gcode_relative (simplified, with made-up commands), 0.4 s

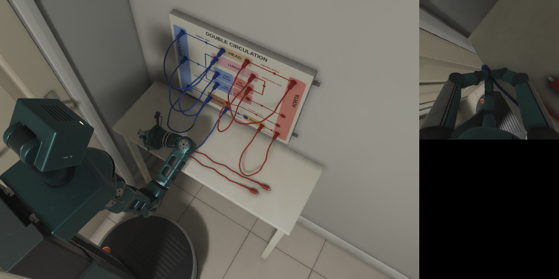R 374 226 56, -8 72 -69, 35 -63 -69, 6, tips 0 -10 150, 10 6 151, -10 6 151. Base. Camera 30 -455 1262, 37 33 -87, 64 -76 -2

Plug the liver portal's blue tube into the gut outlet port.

G91 G1 X3.9 Y-43.5 Z2.8 A-10.1 B-19.5 C-3.3 S0.0
